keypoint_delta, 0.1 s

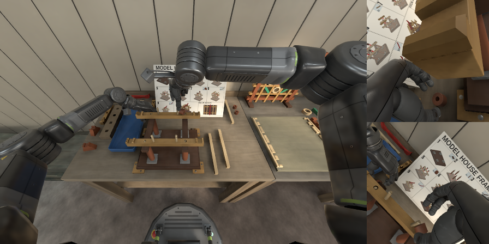R -27 319 383, -1 100 -1, -26 0 96, 43, tips 15 15 126, 23 79 127, 6 68 123, -10 40 66, -22 39 60. L -199 519 476, 0 100 0, -86 0 -50, 38, tips 15 -20 125, 24 -73 126, 7 -73 126, -10 -41 66, -21 -39 60. Base. Head 0 45. Camera 1349, 0 75 66, 100 0 0

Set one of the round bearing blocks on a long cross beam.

R500500500506500478494500522t500474498i494524498m500477459r500500500l500500500 L500500500496500498504500502t500500500i500500500m500500500r500500499l500500500 B500500500 E500499
